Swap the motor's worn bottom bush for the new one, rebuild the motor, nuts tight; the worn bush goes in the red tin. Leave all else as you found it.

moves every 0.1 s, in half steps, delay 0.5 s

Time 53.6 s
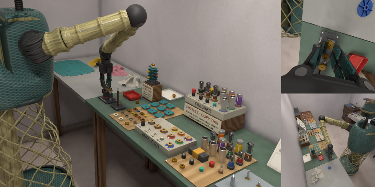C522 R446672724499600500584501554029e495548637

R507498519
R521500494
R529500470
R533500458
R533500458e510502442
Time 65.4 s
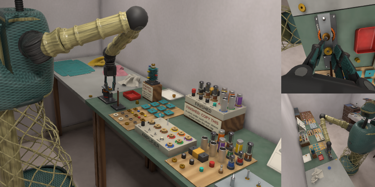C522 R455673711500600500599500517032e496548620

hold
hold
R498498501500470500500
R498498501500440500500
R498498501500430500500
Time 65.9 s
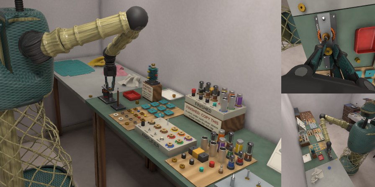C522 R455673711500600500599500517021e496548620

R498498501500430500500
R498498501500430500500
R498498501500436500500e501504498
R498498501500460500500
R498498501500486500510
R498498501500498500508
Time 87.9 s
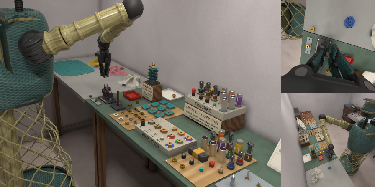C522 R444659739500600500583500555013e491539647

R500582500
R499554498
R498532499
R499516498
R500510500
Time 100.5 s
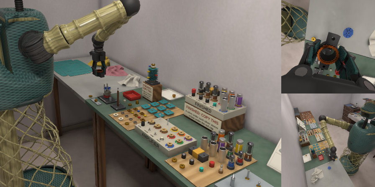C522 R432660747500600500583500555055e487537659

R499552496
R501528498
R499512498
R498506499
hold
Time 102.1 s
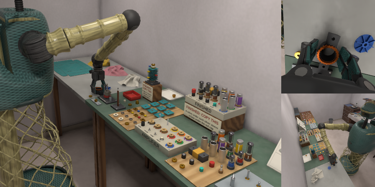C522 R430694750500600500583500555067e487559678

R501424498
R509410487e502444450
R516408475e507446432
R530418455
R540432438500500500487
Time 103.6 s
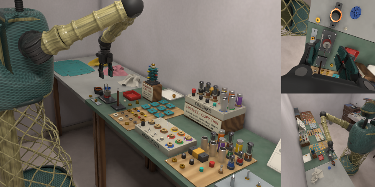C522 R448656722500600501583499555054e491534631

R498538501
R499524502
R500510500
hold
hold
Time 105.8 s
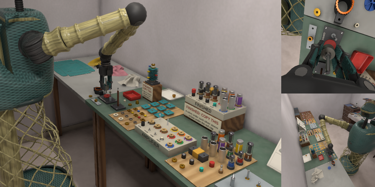C522 R447675719500600500583500555035e494544635

hold
hold
hold
R500500500
R502504499
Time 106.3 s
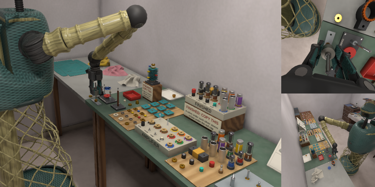C522 R432680709500600500583500555035e496549639

R502508499
R500510500
R498510501
R498508501
R500508500
R500508500
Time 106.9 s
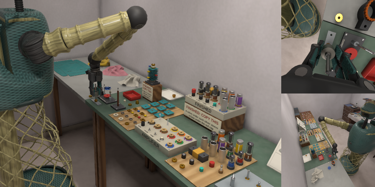C522 R431682709500600500583500555035e496550639

R498510501
R498510501
R500506500
R500502500
hold
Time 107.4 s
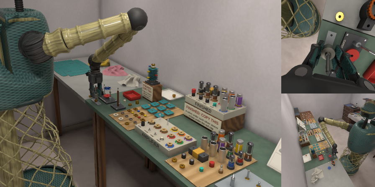C522 R432685709500600500583500555035e496552641

R498500501
hold
hold
R500500500500502500515
hold
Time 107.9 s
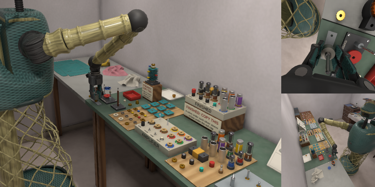C522 R432688708500600500583500555035e497554642

hold
hold
R500494500
R500482500
R498460501
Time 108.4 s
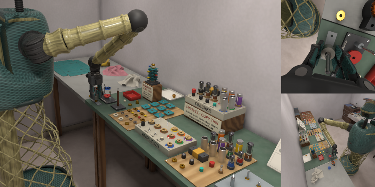C522 R431688708500600500584500555037e497554642

R499434502
R500414500e483438459
R500402500e481434449
R513404509
R533416523
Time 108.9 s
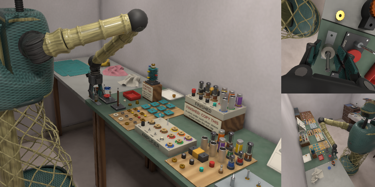C522 R432686708500600500584500554051e497553641

R556446539498500501514
R575488551
R570534546
R547574529
R522594515e524562537
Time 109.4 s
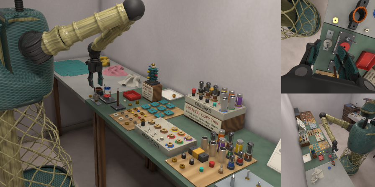C522 R433663709500600500584499555051e492537630

R505602505
R500594500
R498576499
R498552501
R500532500
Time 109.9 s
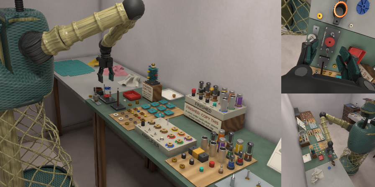C522 R447661719500600499584501555065e492539631

R498516499502500499500
hold
R500500500
hold
R500500500500500500478
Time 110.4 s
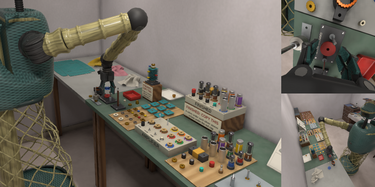C522 R449686720500600499584500555065e497553640

hold
hold
hold
hold
hold
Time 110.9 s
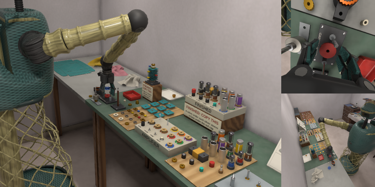C522 R449688720500600500584500555065e497554641

R498500501500500500494
hold
hold
hold
hold
hold
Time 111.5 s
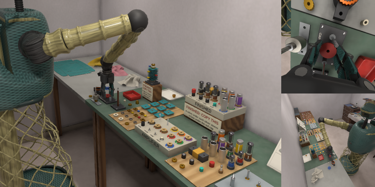C522 R449688720500600500584500555047e497554640

R500492500
R500482500
R501462502
R501444502
R500424500
R502410506e485450465
R514418529
R531442554
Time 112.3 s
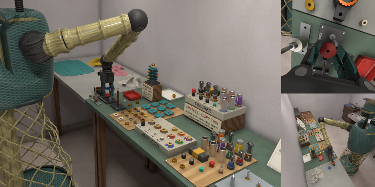C522 R449687720500600500584500555046e497553640

R542480576
R547514585
R542548576
R534570559
R519588534
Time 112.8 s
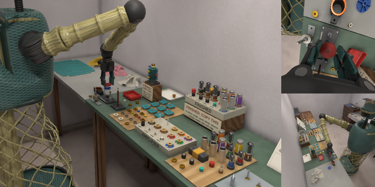C522 R450666722500600500584500555046e493541633

R505598511
R498588501
R498570499
R499548498
R498528499
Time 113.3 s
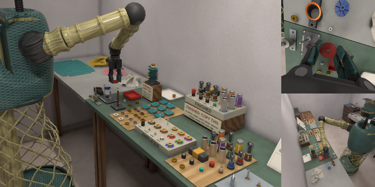C522 R461672742499600499584501555046e494548648

R498514501
R499508498
hold
R500502500
hold
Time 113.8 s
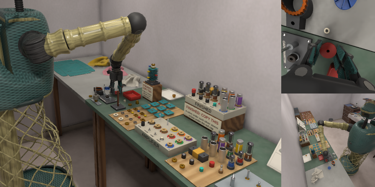C522 R462693744500600500584500554046e496560656

hold
R500500500
hold
hold
hold
R500500500500500500514
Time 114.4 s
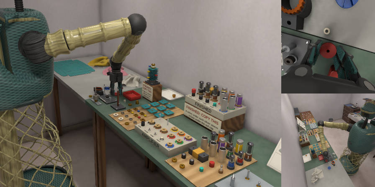C522 R462695744500600500584500555046e496561656

hold
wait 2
R498494501
R498484501
R500466500
R500440500
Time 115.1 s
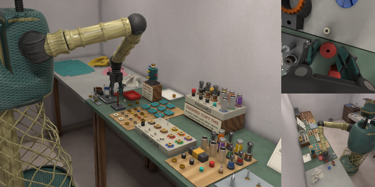C522 R462695744500600500584500554061e496561656

R500416500
R498400501
R494400491
R481414468
R466440441498500501476
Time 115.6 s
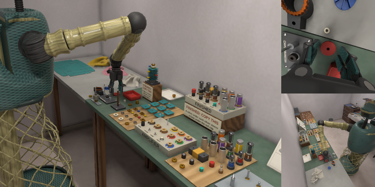C522 R462689743500600500584500554061e495559655

R454470419
R453502415
R459536428
R470564448
R485588475e520552520
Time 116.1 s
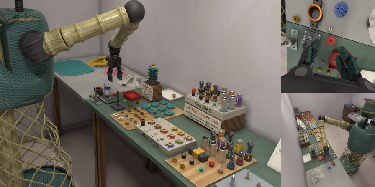C522 R459665739500600500584500555060e493544644

R494594493
R498580501
R500556500
R500534500
R498518501
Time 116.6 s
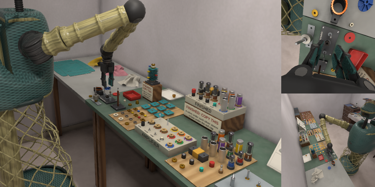C522 R450670721500600500584500555037e493541634

R500506500
hold
hold
R498500501500500500474
hold
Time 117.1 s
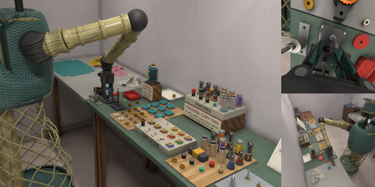C522 R449689720500600499584500555037e497554642

hold
hold
hold
hold
R500490500
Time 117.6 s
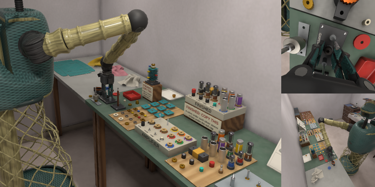C522 R449690720500600500584500555023e497554642

R500480500
R500462500
R500442500
R501418502
R507406504e485448456
R534416512500500500500
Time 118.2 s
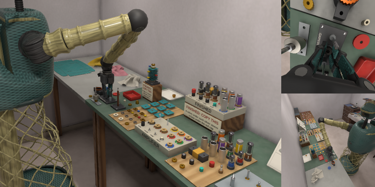C522 R449689720500600500584500555019e497554642

R566438522
R589468531
R598492535
R600502536
R600504534
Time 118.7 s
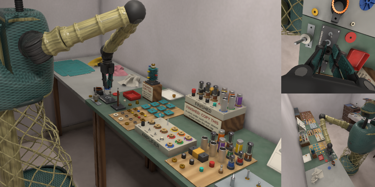C522 R451669721500600500584500555019e494542634

R593522532
R579546527
R550568516
R518578506
R500564500
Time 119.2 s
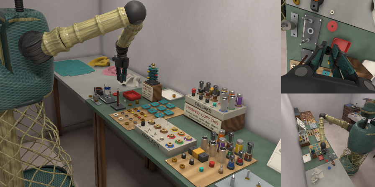C522 R476663729499600500584501555019e494542628

R498538501501500498500
R498516501
hold
hold
hold
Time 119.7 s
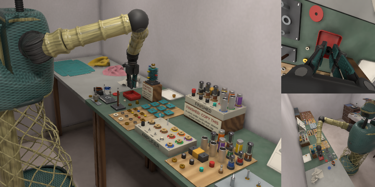C522 R490678734499600500584501555019e497553634

R500510500
R500522500
R498534501
R498538501
R498532501
R500520500
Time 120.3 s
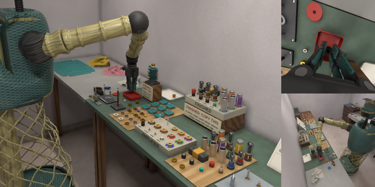C522 R490681734500600500584500554019e498555635

R500510500
R500506500
hold
hold
R500500500
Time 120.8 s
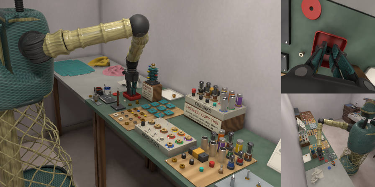C522 R490690734500600500584500555019e499560638

hold
hold
hold
R500500500500500500513
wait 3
R498494501
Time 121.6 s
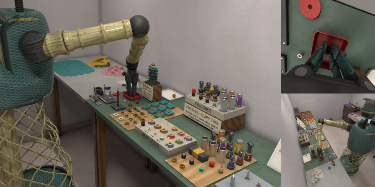C522 R490691734500600500584500555019e499561638

R498484501
R499466502
R494440508
R498434523500500500504
R515460552
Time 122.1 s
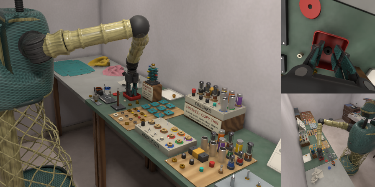C522 R490691734500600500584500555032e499561638

R540492568
R570504571
R588502562
R592498559
R592500559
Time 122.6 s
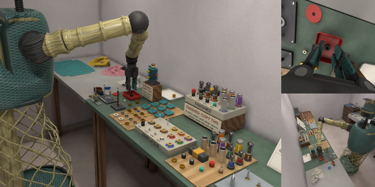C522 R489680736500600501584499554033e498555637

R592502561
R597502555
R601500540
R601500515
R600500478
